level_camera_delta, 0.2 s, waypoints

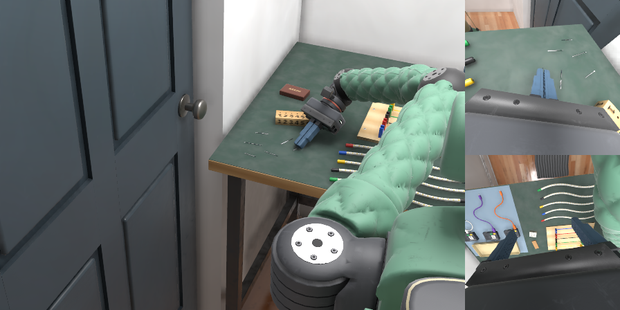R 582 735 1313, 0 100 0, -97 0 26, 110. L 200 1041 1530, -64 57 -52, -64 0 77, 1. Camera 1056, 1 58 82, 100 -2 0

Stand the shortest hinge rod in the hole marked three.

R500500500500500500500 L499499500501499499503
